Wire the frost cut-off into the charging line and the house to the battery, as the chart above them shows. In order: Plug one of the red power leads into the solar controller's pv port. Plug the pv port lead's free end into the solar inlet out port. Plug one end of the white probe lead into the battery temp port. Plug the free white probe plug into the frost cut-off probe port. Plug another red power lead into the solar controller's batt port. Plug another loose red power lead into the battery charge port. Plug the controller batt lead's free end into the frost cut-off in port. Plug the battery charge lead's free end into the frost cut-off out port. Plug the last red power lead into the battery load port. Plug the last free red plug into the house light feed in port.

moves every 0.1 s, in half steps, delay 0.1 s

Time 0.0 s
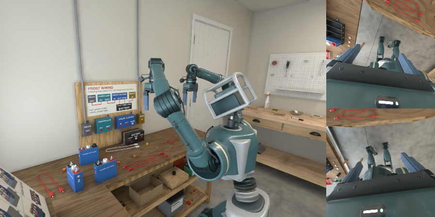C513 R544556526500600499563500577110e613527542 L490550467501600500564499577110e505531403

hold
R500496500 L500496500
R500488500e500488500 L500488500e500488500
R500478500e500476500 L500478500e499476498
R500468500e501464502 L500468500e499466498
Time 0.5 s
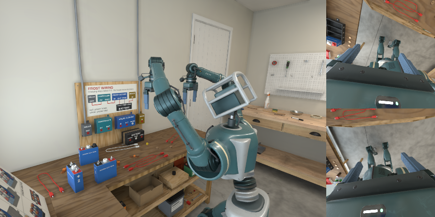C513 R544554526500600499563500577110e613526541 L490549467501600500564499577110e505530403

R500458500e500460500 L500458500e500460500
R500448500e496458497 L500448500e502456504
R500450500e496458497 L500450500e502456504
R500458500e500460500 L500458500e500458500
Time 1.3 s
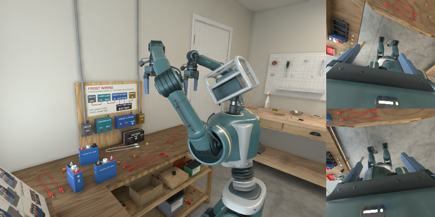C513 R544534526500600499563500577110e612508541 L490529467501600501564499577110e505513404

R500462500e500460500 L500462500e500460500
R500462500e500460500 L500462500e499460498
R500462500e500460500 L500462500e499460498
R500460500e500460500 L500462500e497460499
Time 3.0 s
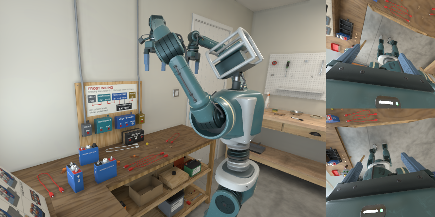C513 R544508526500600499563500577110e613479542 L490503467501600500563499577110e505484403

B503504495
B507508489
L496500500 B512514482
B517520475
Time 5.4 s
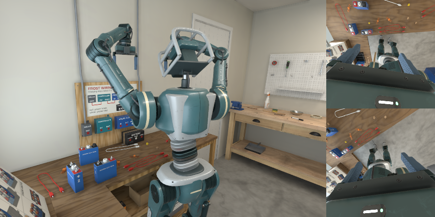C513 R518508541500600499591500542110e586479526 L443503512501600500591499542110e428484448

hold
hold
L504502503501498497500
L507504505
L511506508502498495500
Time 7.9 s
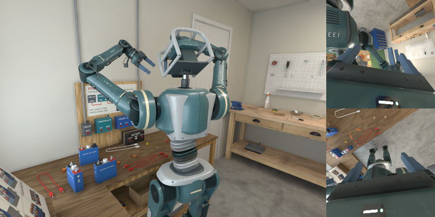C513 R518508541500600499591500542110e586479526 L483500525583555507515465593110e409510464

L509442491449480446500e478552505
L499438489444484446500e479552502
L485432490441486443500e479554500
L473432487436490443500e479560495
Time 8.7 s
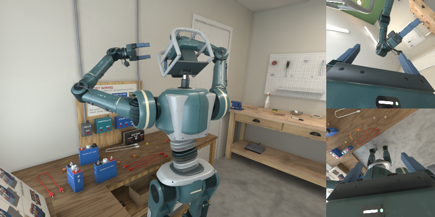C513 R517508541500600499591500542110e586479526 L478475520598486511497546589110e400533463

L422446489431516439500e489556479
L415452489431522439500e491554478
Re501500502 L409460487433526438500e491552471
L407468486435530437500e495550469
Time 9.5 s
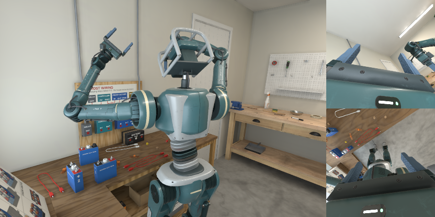C513 R517508541500600499591500542110e586479526 L439455514557425534581559495110e396555450

L417504485451546433500e503530458
L423508487457546432500e504524460
L428514488459546431500e504522457
L437518488464546433500
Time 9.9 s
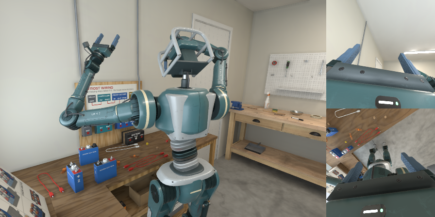C513 R517508541500600499591500542110e586479526 L421456511530418549588504452110e397561440

L444522489468546431500
L452524491470544430500e506506456
L462528493472542431500e506502456
L469530494475540432500e506500460
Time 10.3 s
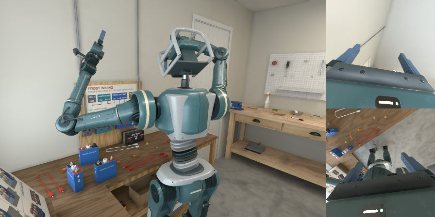C513 R517508541500600499591500542110e586479526 L408460509507423563554449433110e398564430

L474534498476538429500e506498460
L473542505474534425500e506492465
L453564518470526418500e506492469
L424594531462512416500e506496477
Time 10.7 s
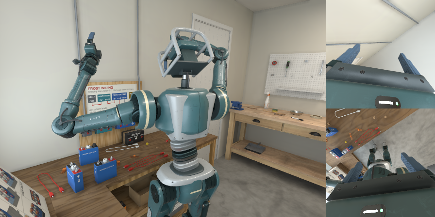C513 R517508541500600499591500542110e586479526 L402468508489438578498422437110e399563422

L404622537454496425500
L399646535446488436500
L406662527443488444500
L419676514438490447500e503512501
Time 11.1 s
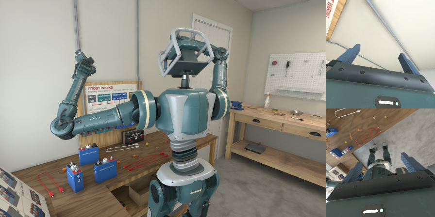C513 R517508541500600499591500542110e586479526 L386489515467474591455420460110e400563418

L430694501433494447500e504514498
L442706485432496448500e504512495
L454716465429494447500e505512493
L470720443426496446500
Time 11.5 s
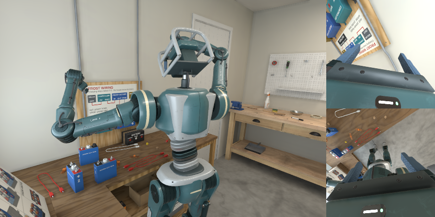C513 R517508541500600499591500542110e586479526 L367535516464540584422438496110e401567418

L486714422428498445500
L502696402431496446500
L513676384433492447500
L516646376436486452500
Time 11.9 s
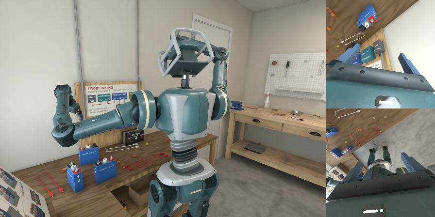C513 R517508541500600499591500542110e586479526 L363582500490587549404479517110e403569416

L512612381444478462500
L503578394451472476500
L496558407457470487500e502484483
L492540421463470495500e501480484
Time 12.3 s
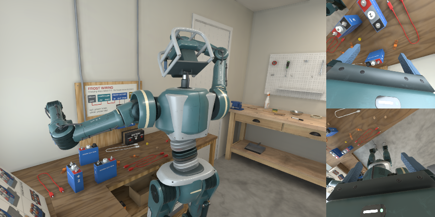C513 R517508541500600499591500542110e586479526 L366609474514599509401514502110e405570412

L489532429468470499500e501486488
L489526433470474502500e500488491
L492520438471476502500e502488490
L493516445474478502500e501490493
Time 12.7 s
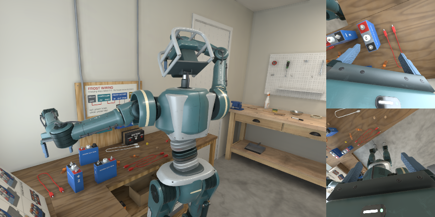C513 R517508541500600499591500542110e586479526 L364616458517598488404514477110e405567409

L494512451477482503500e502492492
L496510454480484504500e501490493
L497508461483486502500e500492496
L497506468485488501500
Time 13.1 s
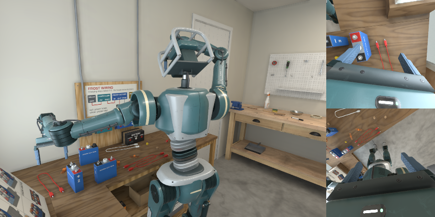C513 R517508541500600499591500542110e586479526 L363619447518595473408507461110e405565407

L498504474488490502500
L499502480490494503500
L499502485492496502500
hold
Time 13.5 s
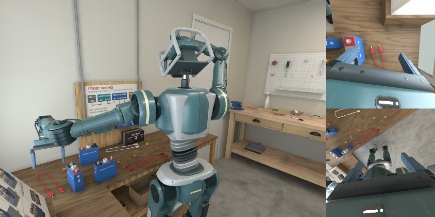C513 R517508541500600499591500542110e586479526 L362620441519592466412501453110e405564407

L499500498498498501500
hold
hold
L499512498499496498460
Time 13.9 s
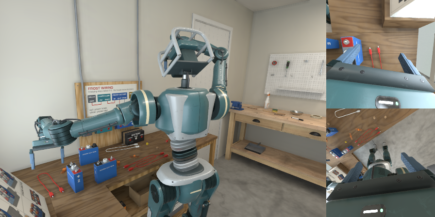C513 R517508541500600499591500542110e586479526 L362621440519591464412500452110e405564407

L499528498499490498460
L499550498499482498460e491500516
L499568498496476497460e494516523
L496574497496474497460
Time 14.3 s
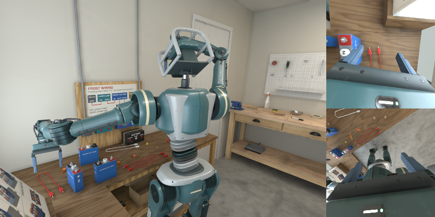C513 R518508541500600499591500542110e586479526 L362627439523591465416500445089e404564409

L496576500496474497460
L498574501496474497460
L501566502496476497500
L501550502499482498500
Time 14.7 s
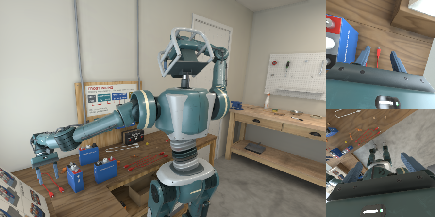C513 R517508541500600499591500542110e586479526 L361643438533589468429500429053e405575417

L501532502500490500500
L500514500498496501500
hold
L500500500500500500500
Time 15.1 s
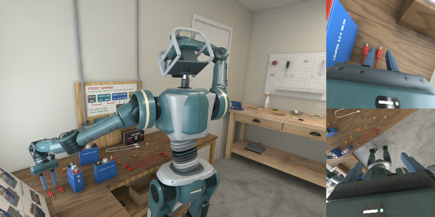C513 R517508541500600499591500542110e586479526 L361651439537588470436500423031e405581422

L500500500
L500502500
L497516504
L496532505
L497540506
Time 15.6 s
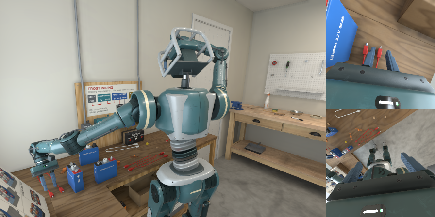C513 R518508541500600499591500542110e586479526 L361653439537588471437501423031e405582424

L496538505
L497530504
L499522503
L500510500
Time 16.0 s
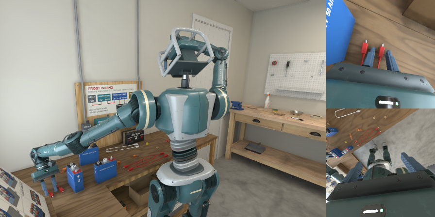C513 R517508541500600499591500542110e586479526 L360661440537588470437500423031e406585431

hold
hold
L500500500500500500469
hold
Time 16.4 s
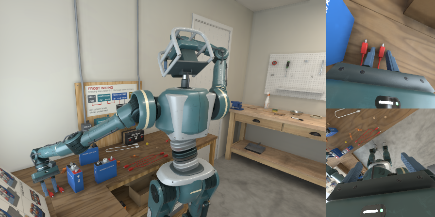C513 R517508541500600499591500542110e586479526 L361662440537588470437500423029e406586432

hold
hold
hold
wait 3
L498488501500502500500
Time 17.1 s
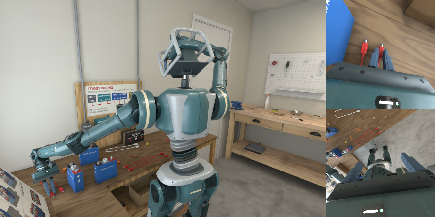C513 R517508541500600499591500542110e586479526 L361662440537588470437500423013e406586432

L496472502500506500500
L490450507500518500500
L483430516500530500500
L475418525502544499500
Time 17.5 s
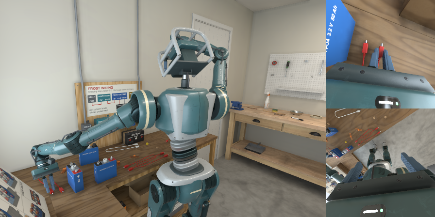C513 R517508541500600499591500542110e586479526 L359656440534588468431500427013e405583429

L468412533502554499500
L465410537500560500500
L463408538500562500500
L463410538500562500500
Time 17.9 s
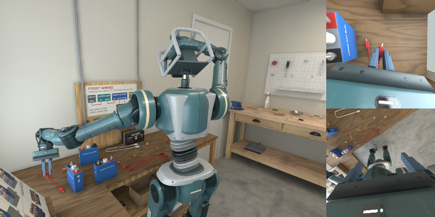C513 R517508541500600499591500542110e586479526 L353636447519589458409500459013e402576427

L462410540500562500500
L463408542500564500500
L468410546500564500500
L475412552500564500500
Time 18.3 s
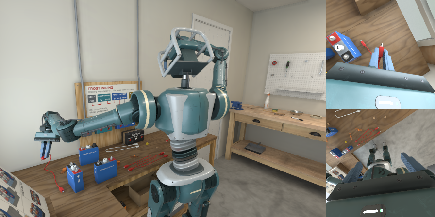C513 R517508541500600499591500542110e586479526 L345616456497588453400500506013e399569429

L485412558500564500500
L496418565498562501500
L508426570496558502500
L523434574496554502500e493478517
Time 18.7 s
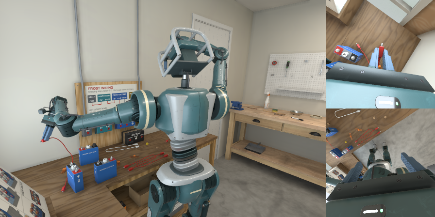C513 R517508541500600499591500542110e586479526 L341597469475588459415500552013e398564432

L534442577497550504500e492470515
L546452578497542504500e493468517
L556460579497538504500e494470523
L560466579497534504500e494464528
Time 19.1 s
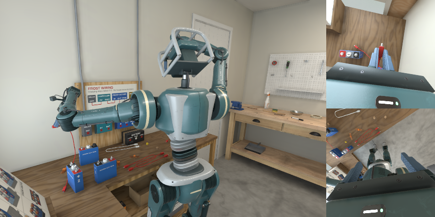C513 R517508541500600499591500542110e586479526 L348584486459586469440500580013e396559436

L564470577497532504500e495466534
L565472576498530505500e497470538
L566474578498528505500e499470541
L566474578500528504500e501470549
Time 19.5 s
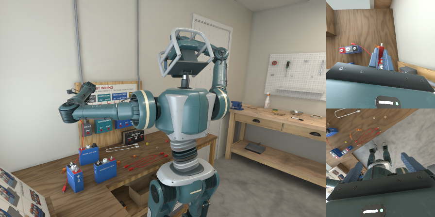C513 R517508541500600499591500542110e586479526 L362577503449584479462500592013e395552443

L568474577500528504500e503478553
L568476577498530505500e510480558
L566476578498530505500e511472555
L567480580500530504500e514458552
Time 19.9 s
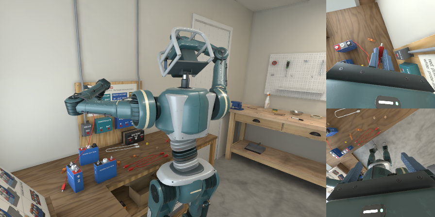C513 R517508541500600499591500542110e586479526 L377572520443581490483500599013e396546455

L568486582500532504500e517452550
L564500582501538502500e518466547
L558518580500542500500e515492542
L546544573501544497500e509514529
